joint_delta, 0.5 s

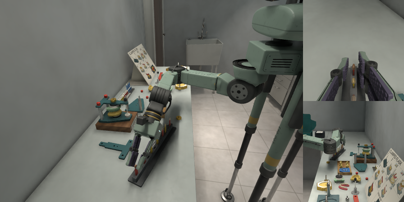R joints 35 87 -85 129 -106 47 22, 595 369 82, 17 77 -62, 98 -21 0, 20. Torso joints 593. Base. Camera 427 691 503, 26 -84 -48, -96 -27 -5

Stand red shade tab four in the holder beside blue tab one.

R501501488500492491503480 B500500500
